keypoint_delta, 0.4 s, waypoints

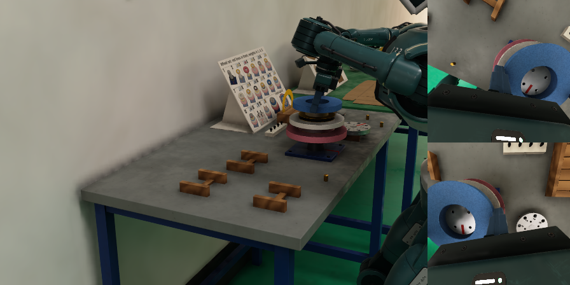R 355 447 1839, -25 97 7, 27 0 96, 0. L 304 447 1671, -25 97 4, 22 1 98, 0. Base. Camera 620, -1 31 95, 100 3 0

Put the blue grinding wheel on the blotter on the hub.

R499502493498499490497501490 L505500506504499515501501507 B500500500
